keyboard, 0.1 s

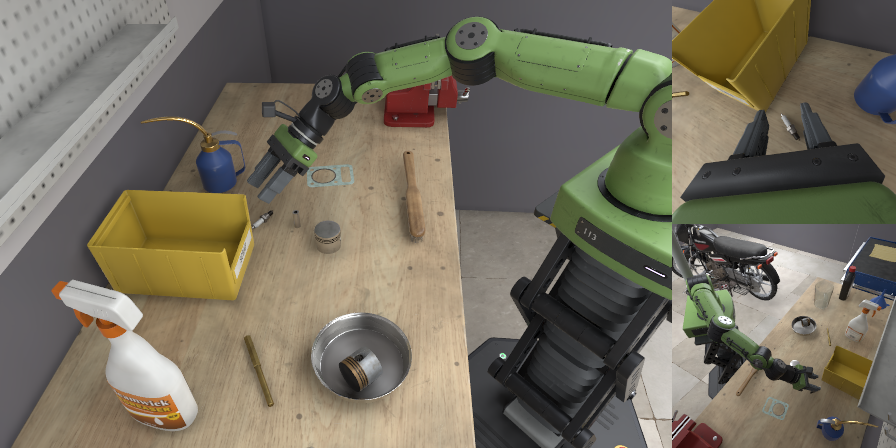R -175 598 764, -67 65 -36, -47 0 88, 46. Camera 687, -3 68 74, 100 5 0

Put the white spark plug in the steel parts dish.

> a2 f5
